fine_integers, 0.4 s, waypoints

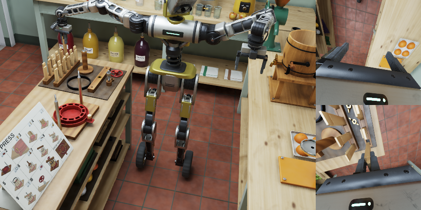R -75 -760 174, -1 0 -100, -8 -100 0, 13. L 366 423 427, 0 0 -100, 0 100 0, 110. Base. Camera 1892 266 1273, -79 -14 -60, -22 97 5
-7454,-75999,17392,31371,-1288,-91,1307,36622,42343,42670,0,31413,8,11000,0,0,0

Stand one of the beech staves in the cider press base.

-5929,-72525,26293,31050,-5060,-54,23,36643,42359,42660,1,31416,-2,11000,-1,1,3
